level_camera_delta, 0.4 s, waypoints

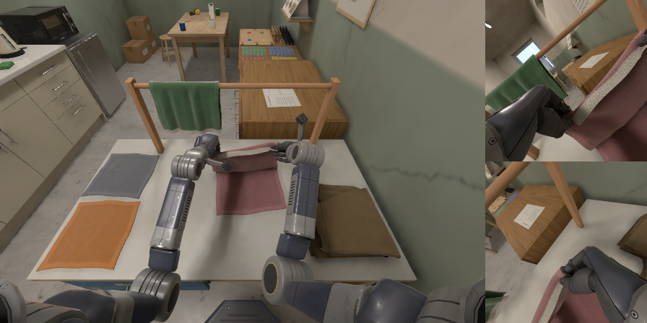R 124 509 530, -64 51 57, 76 43 48, 0, tips 15 42 124, 22 53 126, 3 49 126, -12 47 122, -28 49 109. L -103 531 529, 8 88 46, -15 47 -87, 0, tips 14 -37 124, 22 -50 126, 3 -51 126, -12 -47 121, -28 -49 109. Base. Head 0 48. Camera 1535, 0 74 67, 100 0 0

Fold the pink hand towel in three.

R500506505499500500500t507543473i496474486m503486491r500500500l500500500 L499504505499500500501t508458476i495526486m502513493r500500500l500499500 B500500500 E500500
